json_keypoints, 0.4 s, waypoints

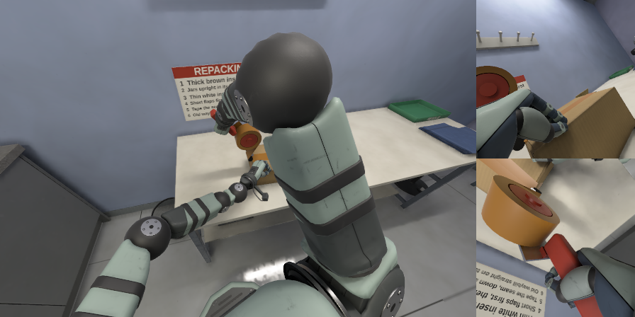R 632 -267 294, 88 -42 -20, -3 37 -93, 0, tips 14 38 101, 17 44 104, 4 24 70, -7 19 66. L 444 -376 115, 7 -76 -64, -56 50 -66, 0, tips 12 -33 104, 17 -40 105, 3 -45 105, -11 -49 102. Base. Head -30 46. Camera 123 -40 647, 60 -34 -72, -49 -87 0
{"right": {"points": [525.6, -216.7, 317.9, 632.0, -271.1, 303.4, 631.4, -263.8, 284.8], "thumb": [14.1, 37.7, 100.9], "index": [17.1, 43.9, 104.2], "middle": [4.5, 24.3, 70.1], "ring": [-7.0, 19.0, 66.4]}, "left": {"points": [434.9, -284.4, 192.1, 438.2, -370.9, 108.5, 449.3, -381.0, 121.7], "thumb": [11.8, -33.2, 104.2], "index": [17.2, -40.1, 104.8], "middle": [3.3, -44.6, 105.0], "ring": [-10.7, -49.1, 101.7]}, "base": [0.0, 0.0, 0.000], "head": [-0.517, 0.802]}

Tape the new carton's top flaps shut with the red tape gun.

{"right": {"points": [531.4, -204.6, 310.6, 637.3, -260.0, 295.6, 636.0, -253.8, 276.6], "thumb": [14.4, 50.3, 95.4], "index": [16.7, 30.7, 97.9], "middle": [5.4, 22.6, 62.8], "ring": [-6.9, 18.2, 61.3]}, "left": {"points": [436.0, -285.6, 186.3, 438.9, -371.1, 101.5, 450.1, -381.3, 114.6], "thumb": [13.7, -40.2, 102.0], "index": [16.8, -35.6, 103.3], "middle": [3.4, -40.5, 104.7], "ring": [-10.7, -49.3, 102.0]}, "base": [0.1, 0.0, 0.000]}
